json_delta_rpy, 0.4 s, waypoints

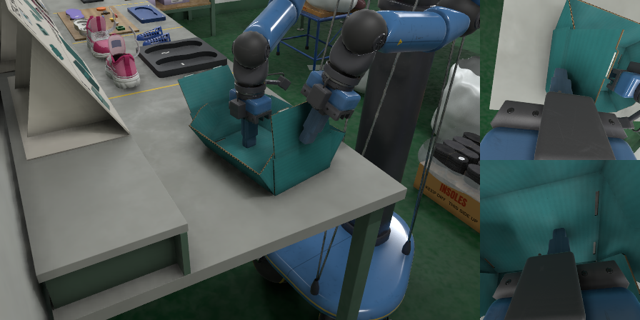R 412 6 15, 0 0 -100, 7 -100 0, 0. L 397 184 111, 27 -21 -94, 7 -97 24, 0. Base. Camera 931 723 558, -47 -68 -56, -83 56 0

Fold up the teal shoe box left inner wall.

{"right": {"position": {"x": -0.7, "y": -0.4, "z": -8.2}, "rotation": {"roll": 0.0, "pitch": 0.2, "yaw": 0.0}}, "left": {"position": {"x": 2.2, "y": -12.4, "z": -0.3}, "rotation": {"roll": 2.9, "pitch": 0.0, "yaw": 0.2}}}
